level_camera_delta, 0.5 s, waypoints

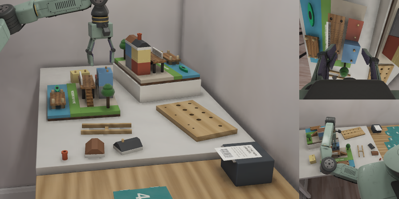R -182 482 1697, 0 100 0, 92 0 39, 72. Base. Camera 645, 1 36 93, 100 -2 0

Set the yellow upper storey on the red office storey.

R452518582500426500500 B500500500
